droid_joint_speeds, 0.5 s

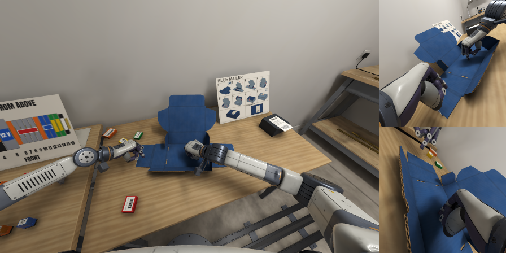R joints 41 34 -70 107 26 -43 24, 508 1 16, 23 14 -96, 61 75 26, 0, tips 21 44 80, 17 49 124, 6 43 74, -10 40 66, -23 38 60. L joints 18 73 -43 113 103 -22 -25, 467 233 73, 9 -43 -90, -78 53 -33, 0, tips 21 -44 80, 17 -48 124, 6 -43 75, -10 -40 66, -22 -39 59. Torso joints 681. Base. Head 0 45. Camera 129 -1 615, 71 0 -71, 0 -100 0

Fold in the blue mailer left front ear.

[0.00, 0.00, 0.00, 0.01, 0.00, 0.00, 0.00, 1.00, 0.000, 0.000, 0.000, 0.002, -0.013, -0.004, 0.000, 0.000, 0.000, 0.000, 0.000, 0.000, 0.000, 0.000, 0.000, -0.19, 0.14, 0.01, 0.17, 0.06, 0.18, -0.14, 1.00, 0.000, 0.000, 0.000, 0.000, 0.000, 0.000, 0.000, 0.000, 0.000, 0.000, 0.000, 0.000, 0.000, 0.000, 0.000, 0.000, 0.000, 0.000, 0.000, 0.00, 0.00]
